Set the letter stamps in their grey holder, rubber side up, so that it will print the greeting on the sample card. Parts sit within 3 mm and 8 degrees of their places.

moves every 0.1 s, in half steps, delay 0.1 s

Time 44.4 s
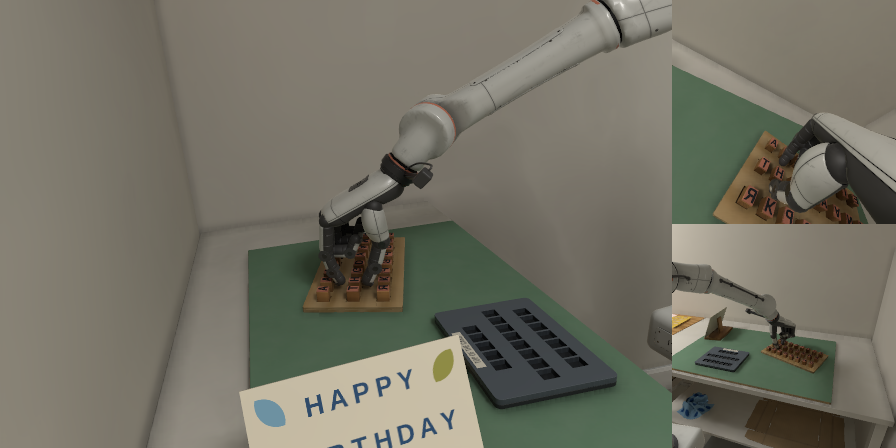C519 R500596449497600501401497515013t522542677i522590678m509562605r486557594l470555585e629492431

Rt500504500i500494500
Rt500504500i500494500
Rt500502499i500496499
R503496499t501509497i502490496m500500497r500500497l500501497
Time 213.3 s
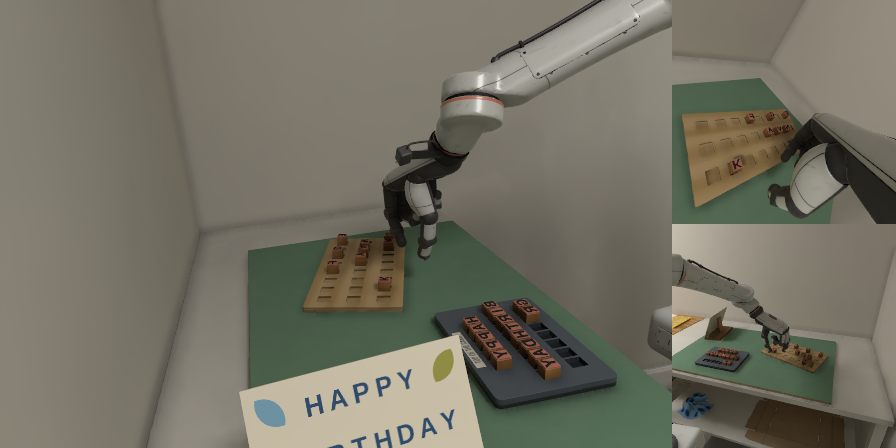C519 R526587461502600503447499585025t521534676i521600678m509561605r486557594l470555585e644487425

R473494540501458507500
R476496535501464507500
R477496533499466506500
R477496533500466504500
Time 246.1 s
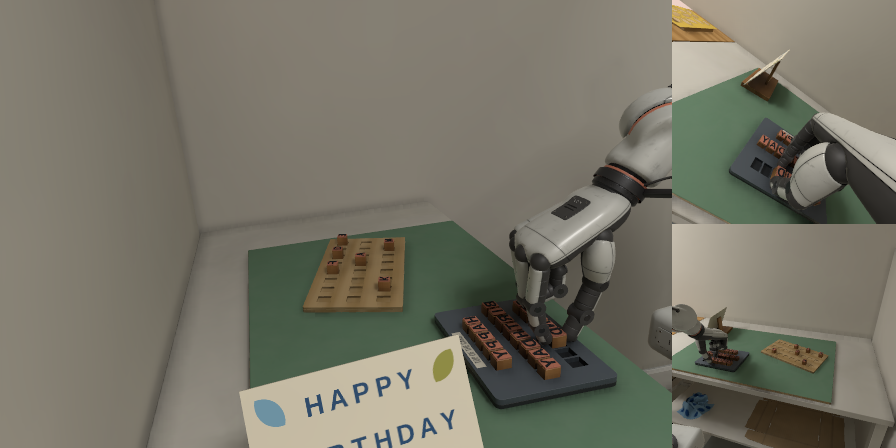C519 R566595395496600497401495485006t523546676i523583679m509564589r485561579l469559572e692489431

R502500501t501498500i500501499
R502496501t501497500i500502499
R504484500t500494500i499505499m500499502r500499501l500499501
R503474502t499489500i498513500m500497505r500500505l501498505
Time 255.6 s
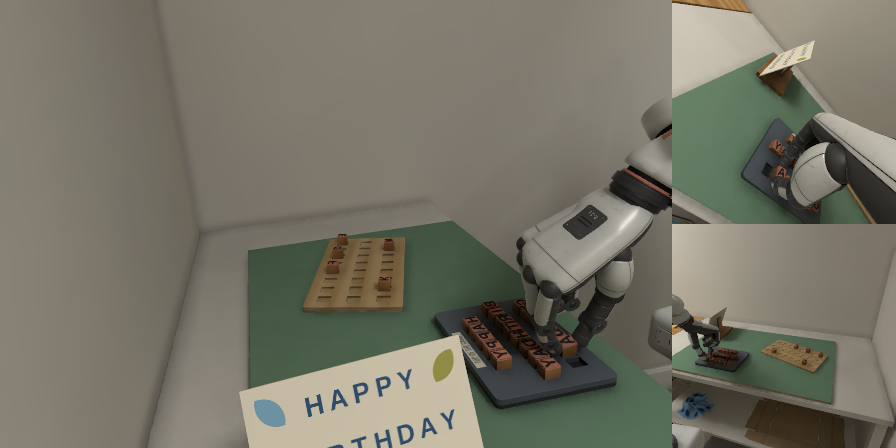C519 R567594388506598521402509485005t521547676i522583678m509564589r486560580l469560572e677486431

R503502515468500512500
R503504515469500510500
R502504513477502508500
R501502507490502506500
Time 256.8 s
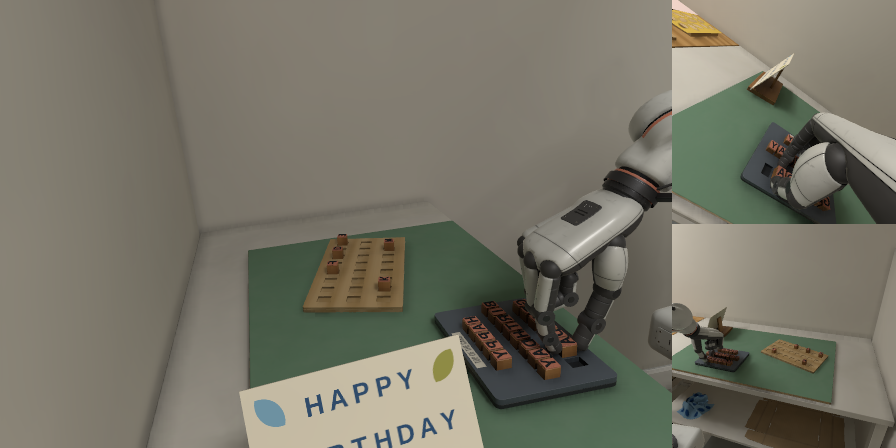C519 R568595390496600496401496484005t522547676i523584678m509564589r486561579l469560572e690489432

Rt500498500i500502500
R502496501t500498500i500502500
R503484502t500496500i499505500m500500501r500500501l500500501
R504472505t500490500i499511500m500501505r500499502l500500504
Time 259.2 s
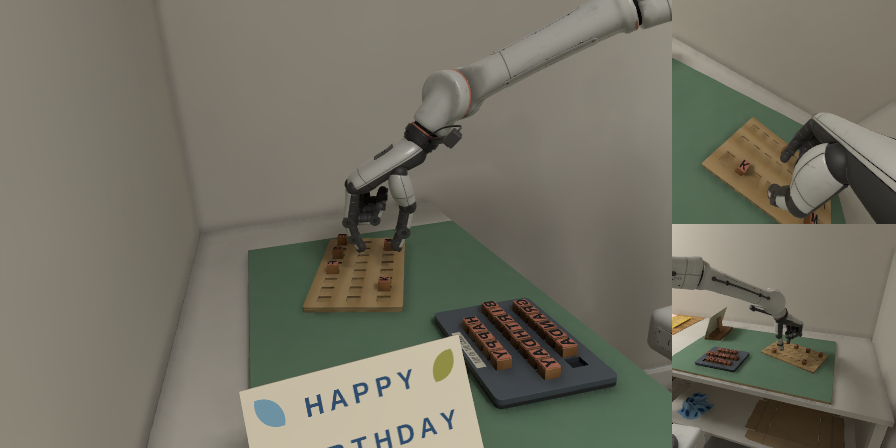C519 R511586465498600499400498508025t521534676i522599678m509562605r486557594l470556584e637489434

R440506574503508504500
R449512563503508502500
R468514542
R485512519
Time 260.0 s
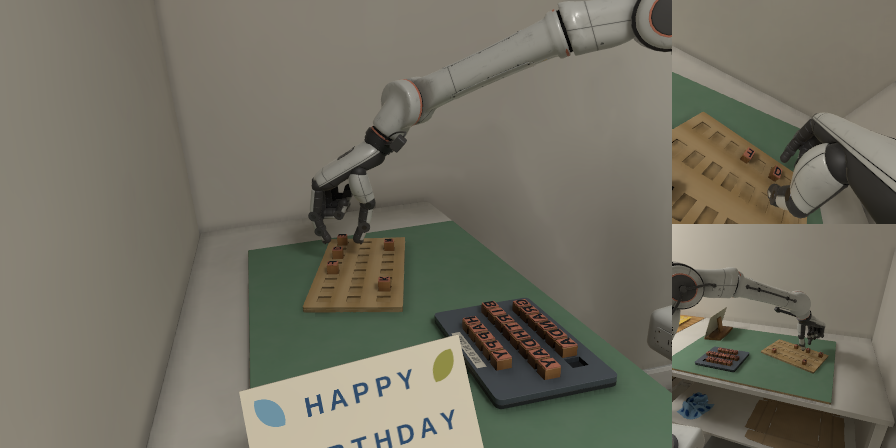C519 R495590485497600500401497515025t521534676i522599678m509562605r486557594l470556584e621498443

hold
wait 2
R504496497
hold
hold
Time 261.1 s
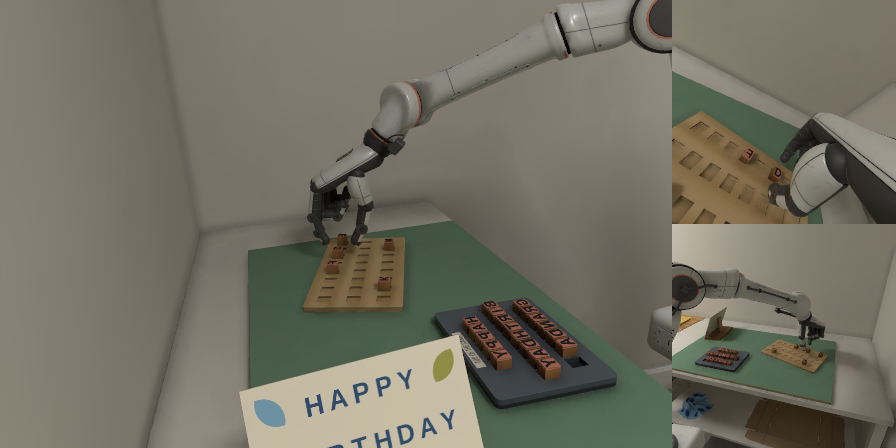C519 R494591485497600500401497515022t521536676i522598678m509562605r486557594l470556584e620499444

R498516503t500504500i499496500
R500510500i500495500
R501504498t500504500i500495500
Rt500504500i501495500
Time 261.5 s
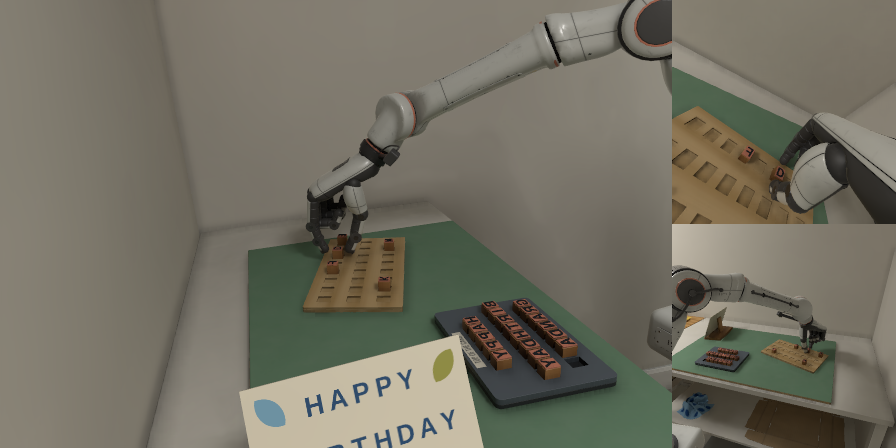C519 R492596486497600500401497514015t521541676i521593678m509562605r486557594l470556584e617501445

R503498499i500495500
Rt500504500i501494500
Rt500504500i500495500
Ri500494500
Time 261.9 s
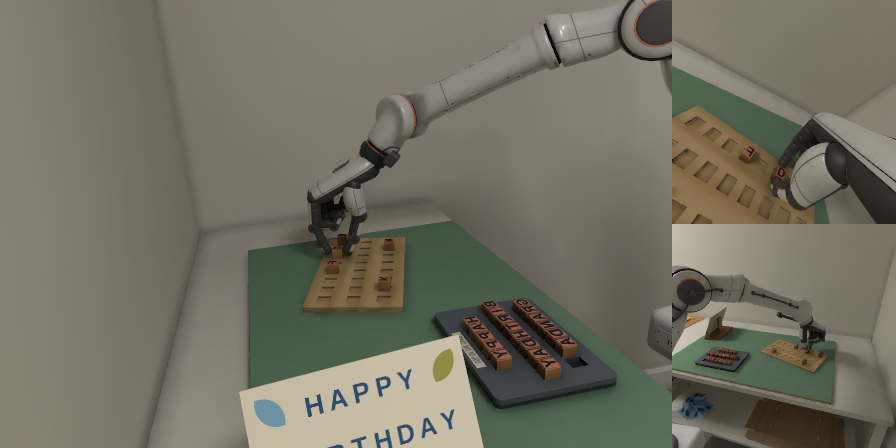C519 R492596486497600500401497515009t522545676i522588678m509562605r486557594l470556584e617501445

R503490499i500496499
R503480499t501509497i502489496m500500497r500501497l500500498
R508460493500504500500t501517495i503484494m500499495r500500496l501500496
R514448483498512499500t502519494i503483494m500500495r500500496l501501496
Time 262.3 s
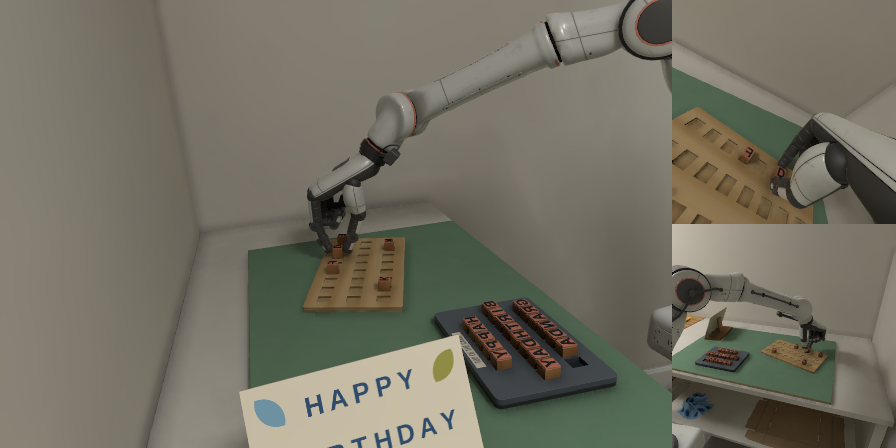C519 R492594486496600501401496515006t522546677i522584678m509562605r486557593l470556584e618500445

R526456466498524499500t501520494i502483494m500500495r500500496l501501496
R534474455498534499500t502519494m500500496r500500496l501501497
R541482447497540498500m500500496r500501496l501501497
R541488447497540498500i503483494m500500496r500501496l500501497
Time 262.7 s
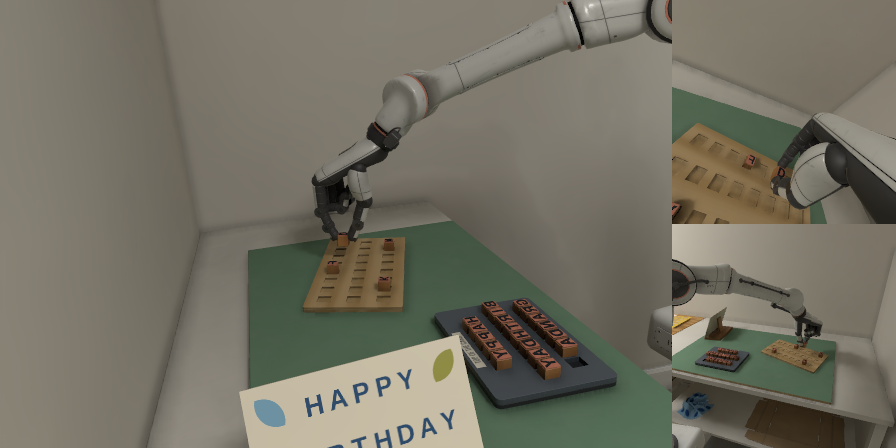C519 R496587481497600500404497527004t521547676i522583678m509562599r486557588l470557579e625495439

R541496447497540498500m500500496r500501496l500501497
R541500447497540496500m500500496r499501496l500501497
R545500443497544496500m500500496r499501496l500501497
R550502434497550498500m500500496r499501497
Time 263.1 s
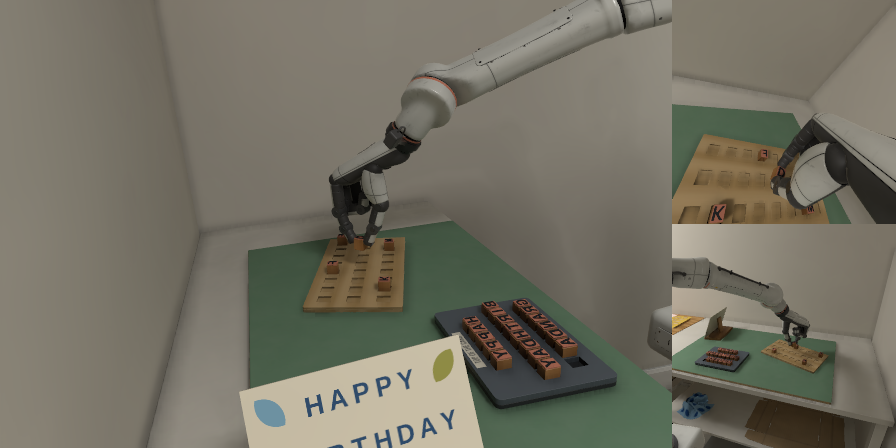C519 R505585469496600497419498558004t521547676i523583678m509563594r486558583l470558575e633490431

R556500428497554498500
R561500424495560497500m500501497r500502499l500500499
R566502418494566499500
R568502414494568499500
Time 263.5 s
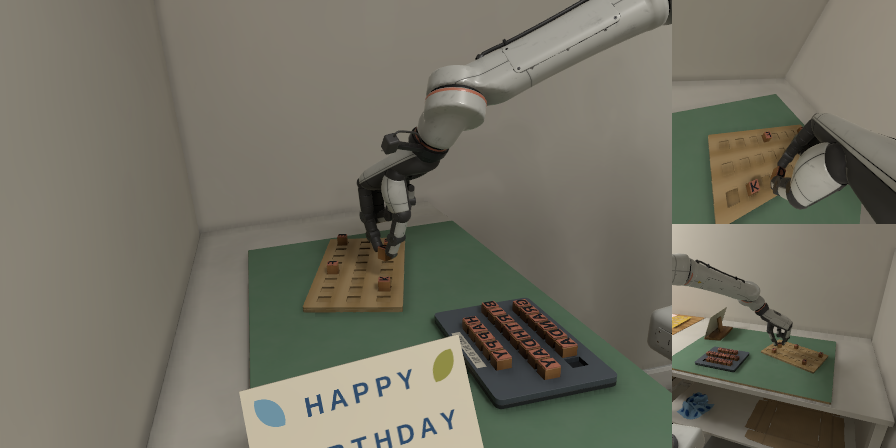C519 R515585456494600496443500582004t521547676i523583678m509563590r486559580l469559573e640488425

R568502414494568499500
R569502413494568499500
R570502411494568499500
R570502411494568499500
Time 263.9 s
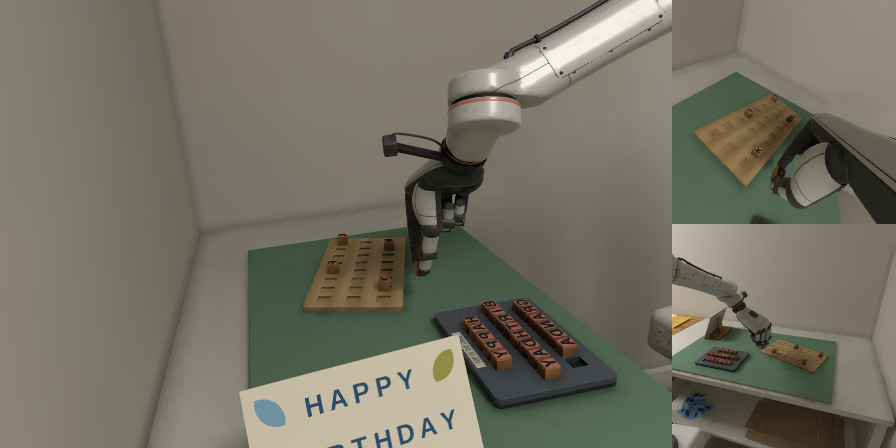C519 R530585436488599497497503600005t521547676i523583678m509564589r486560580l469559572e641488420

R568504414496568500500
R568504414496568500500
R570504411496568500500
R568502410496568500500
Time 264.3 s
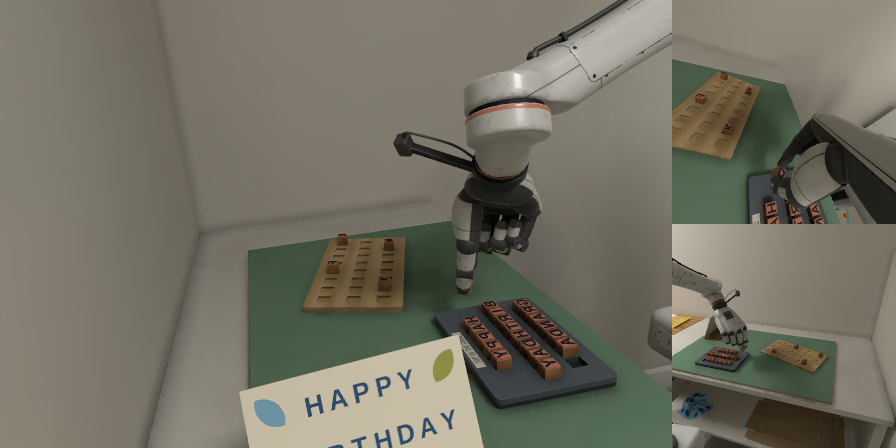C519 R544584418483599502546506588005t521547676i523583678m509564589r486560580l469559572e638489415

R568502410497568501500
R566502413497568501500
R565504415497566501500
R562508422497562501500
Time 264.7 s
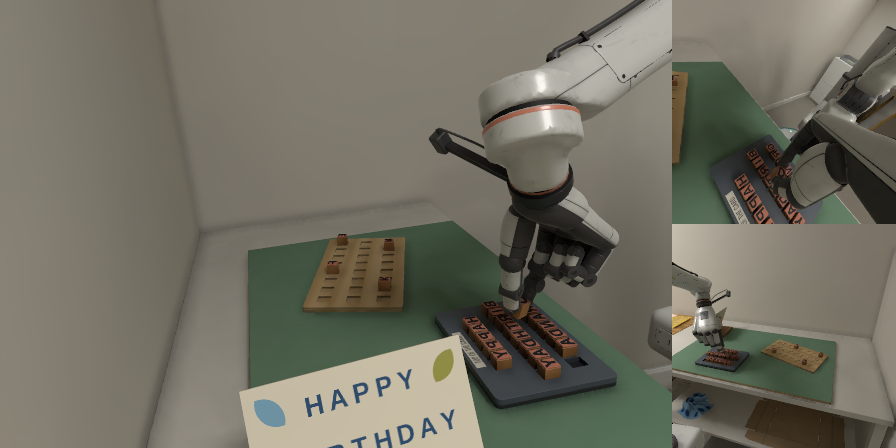C519 R557585401482598510580508560005t521547676i523583678m509564589r486560580l469559572e635491410

R552512435497552501500
R532512458497532501500
R517510482497516498500
R507504495
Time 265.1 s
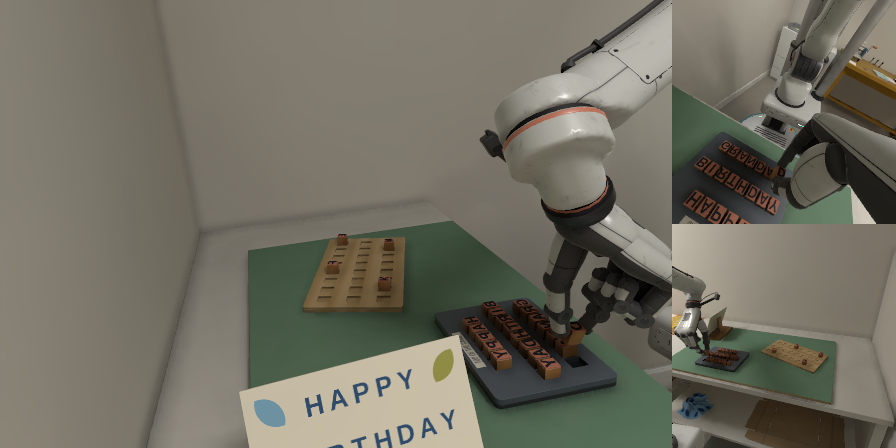C519 R568586386485597518597511522005t521547676i523583678m509564589r486560580l469559572e634491408

R503500499
hold
hold
hold
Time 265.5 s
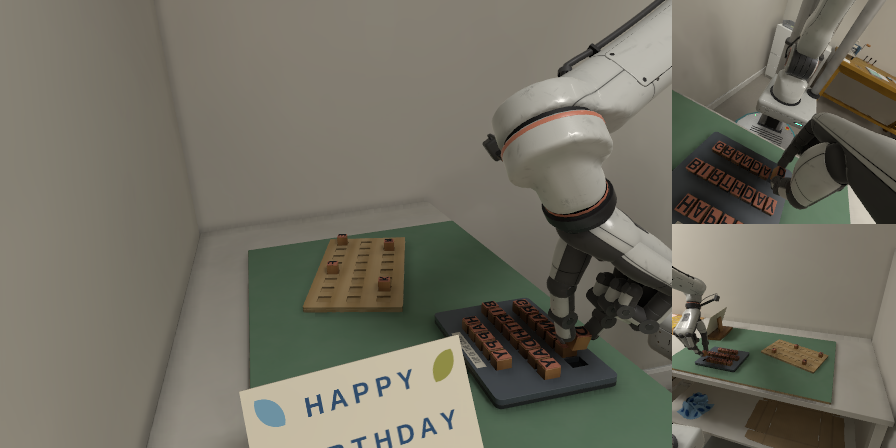C519 R569587384487598517598510518005t521547676i523583678m509564589r486560580l469559572e634491408

hold
hold
R500500504
hold
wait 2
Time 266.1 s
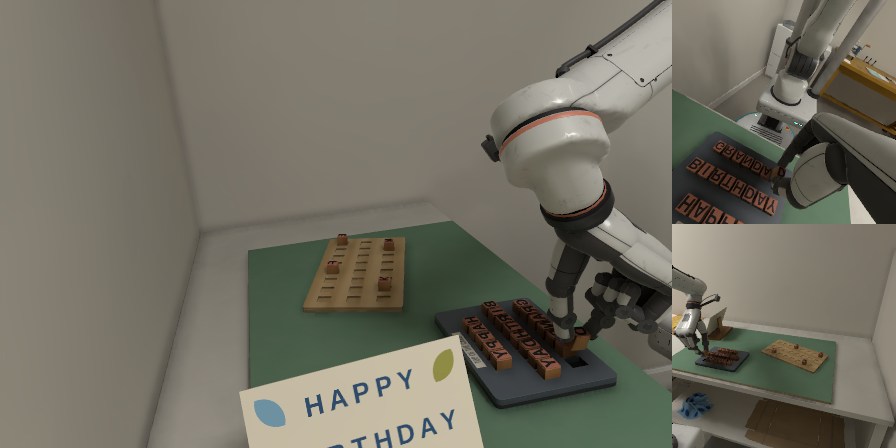C519 R569588385487598517598510518005t521547676i523583678m509564589r486560580l469559572e633491408

R503510504499502502500
R502522505499504502500
R502522505500504500500
R501516503
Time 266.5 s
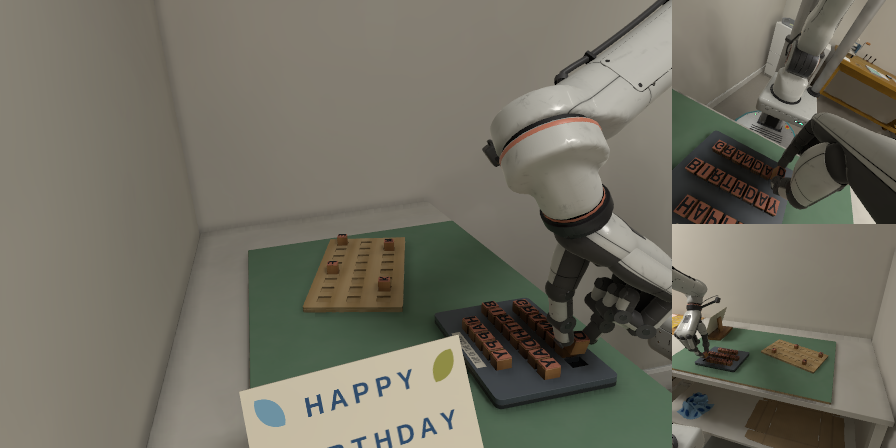C519 R569590385486598517598511517005t521547676i523583678m509564589r486560580l469559572e633492408

R501512503
R503508502
R507504499t503519494
R508502498498500499500
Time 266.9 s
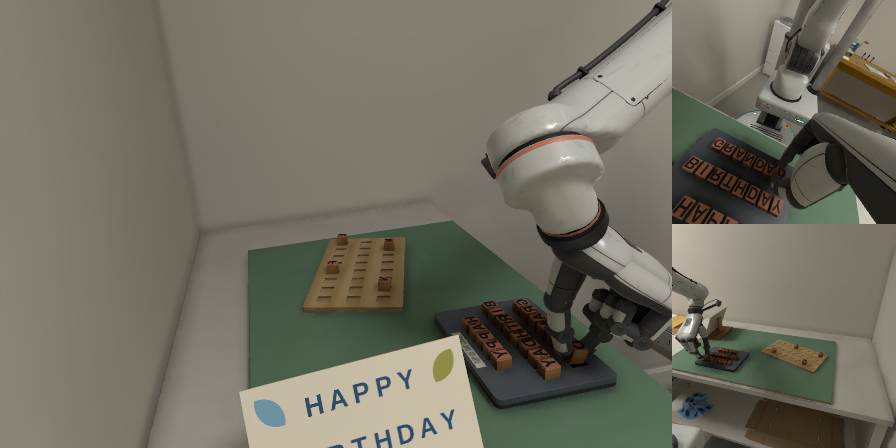C519 R570593385487598517598510516005t521547676i523583678m509564589r486560580l469559572e632492407

R503502504490500490500
R494504510478500481500
R491506516472500476500
R491508516471500477500
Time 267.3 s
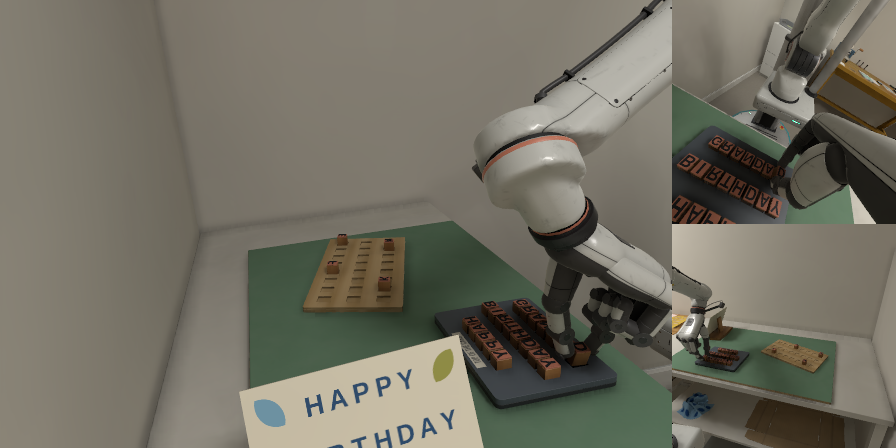C519 R570594385494599510599505515005t522547676i523583678m509564589r486560580l469559572e630493408

R493510512483500486500
hold
R500502500
hold
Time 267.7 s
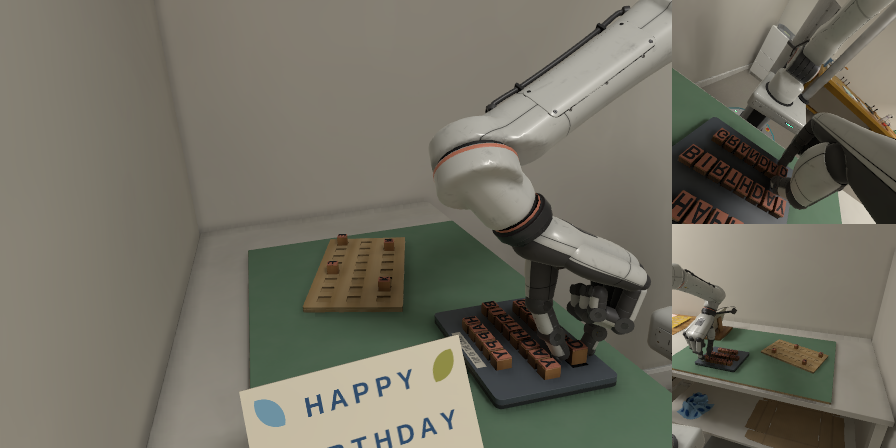C519 R569595386505600496599496515005t522547676i523583678m509564589r486560580l469559572e625495410

R501500503502500501500
R501500503
hold
R502496501
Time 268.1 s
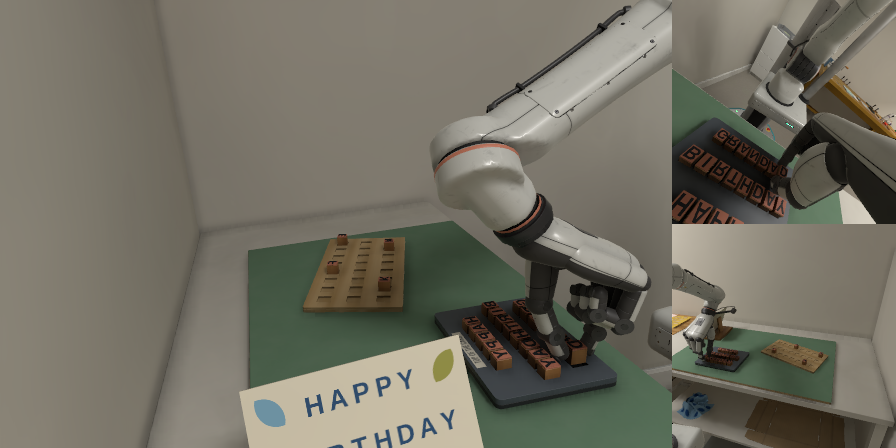C519 R569595386504600497599496515005t522547676i523583678m509564589r486560580l469559572e625495410

R502490501
R502482501
R502476501
R502480501502500501500
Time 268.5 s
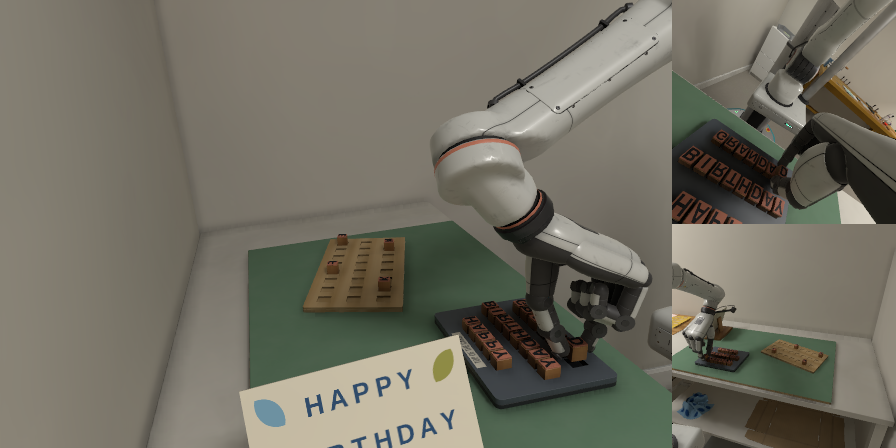C519 R569593386504600497599496515004t522547676i523583678m509564589r486560580l469559572e626494410

R503484499507500504500
R505484496512500511500
R506482494518500517500
R508488493522500519500
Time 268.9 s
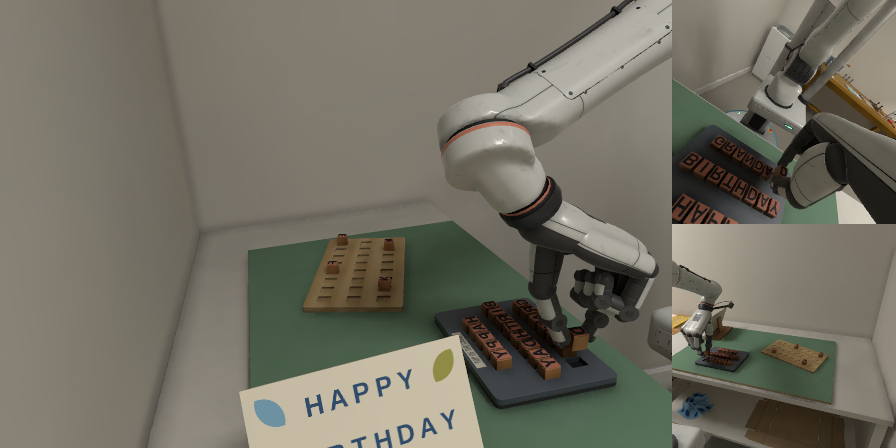C519 R569590386502600501599498515004t522548676i523583678m509564589r486560580l469559572e628493410

R506496494520500518500
R505498496514500512500
R505498498508500507500
hold
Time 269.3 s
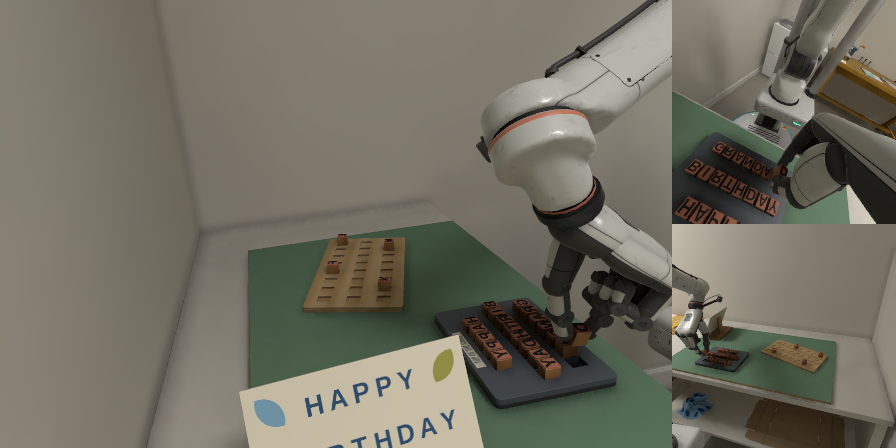C519 R569588385488598516598509515004t522548676i523583678m509564589r486560580l469559572e633492408

R501498503
hold
hold
hold
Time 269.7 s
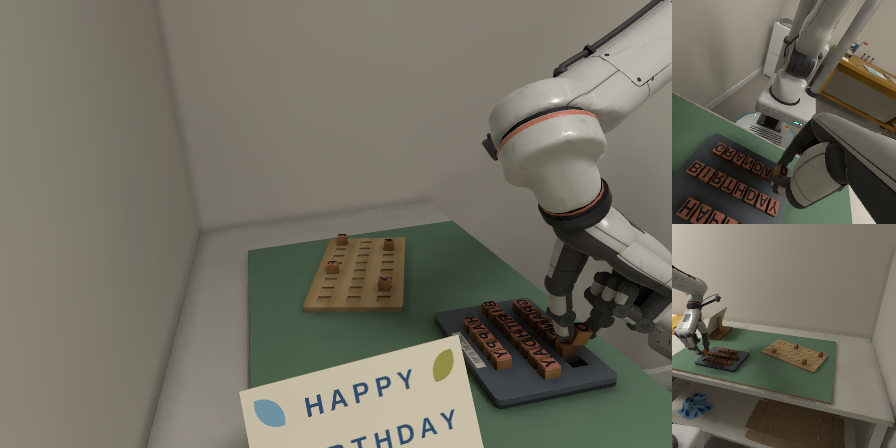C519 R569588385487598518598510516003t522549676i523583678m509564589r486560580l469559572e634491408

R502498501498500499500
R503498504495500497500
R505498507490498492500
R510498510486498488500
R512500511482498483500
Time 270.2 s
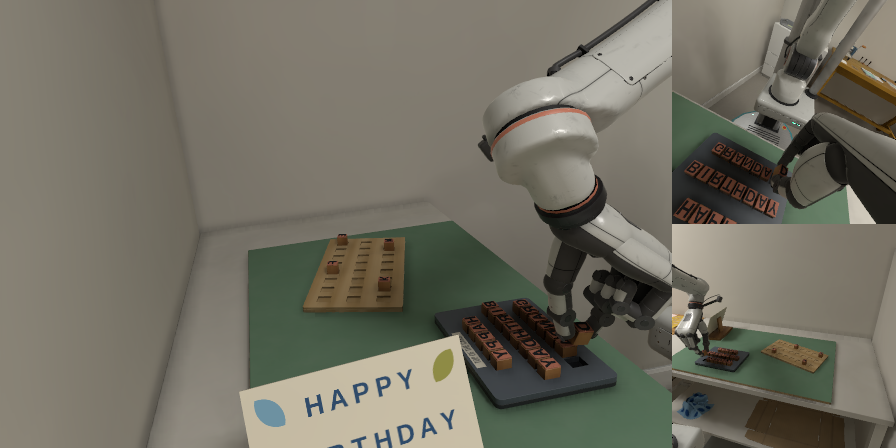C519 R570588386490598514598508516003t523549676i523583678m509564589r486560580l469559572e633491409

R511502513481498480500
R509512512484498484500
R507520508487498486500
R506520506491500491500
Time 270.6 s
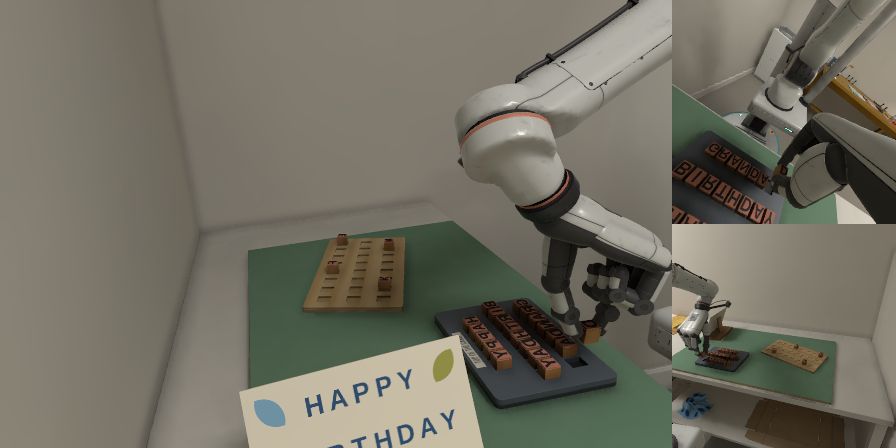C519 R573589387502600500599498517002t523549676i523583678m509564589r486560580l469559572e631492411

R503514504
R503512504500500500500
R503514502
R502512501
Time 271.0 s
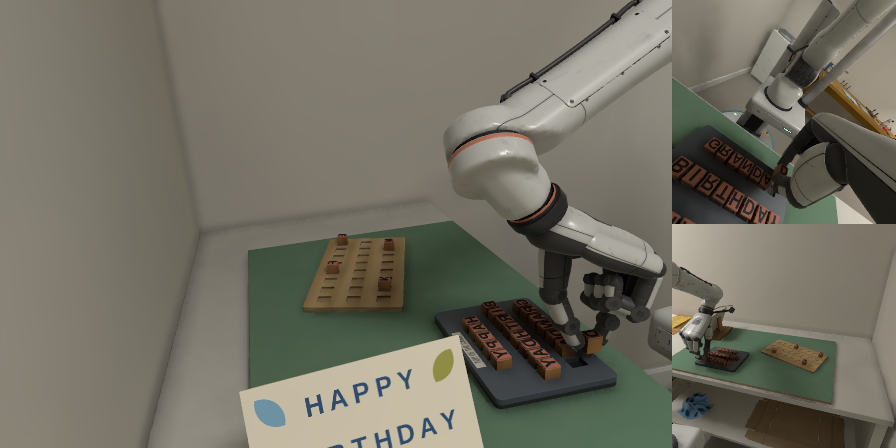C519 R573592387506600496598495517002t523550676i523583678m509564589r486560580l469559572e629493411

R501510503
R501506503
R501502503
hold
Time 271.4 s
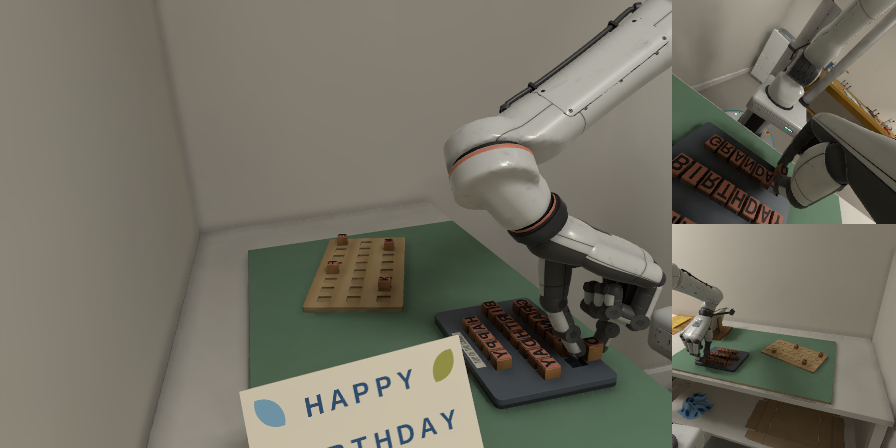C519 R574595387506600497598495517002t521550676i523583678m509564589r486560580l469559572e628493411

hold
R501502503t501508498i501491498
Rt500501500i500499500
Rt500499500i500501500
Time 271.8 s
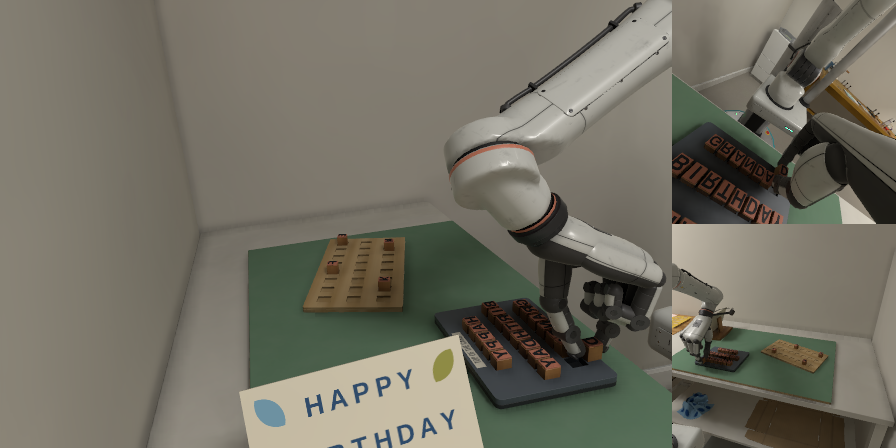C519 R574595387506600497598495517003t521549676i522584678m509564589r486560580l469559572e628493411

R502500501t501499499i500501499
R502498501t501498499i500501499
R502494501t501498500i500501500
R503482502t501491501i499509500m500499506r500500504l501498504
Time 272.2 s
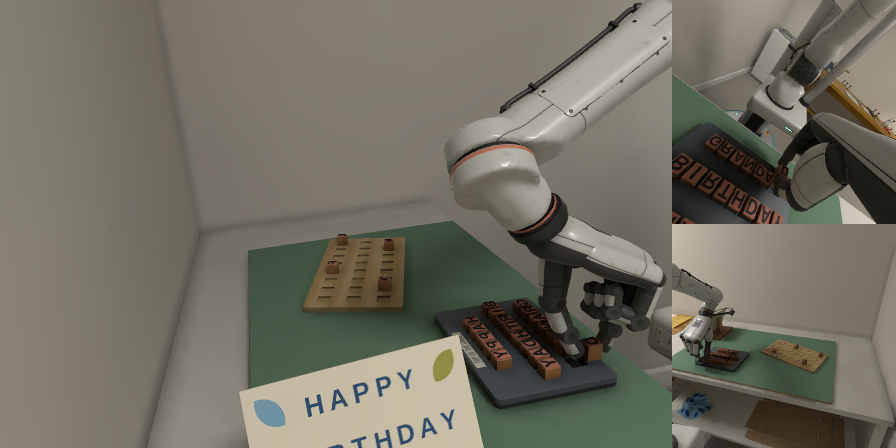C519 R574595387506600497598495517007t520546675i522587678m509564589r486560580l469559572e628493411

R505472503t501485501i499514500r500498505
R498470503502500501500i499511500m500499511r500496506l501498508
R488476500503500502500t500495500m500499508r500498508l501499506
R484482500505500503500m500501506r500500506l500500505
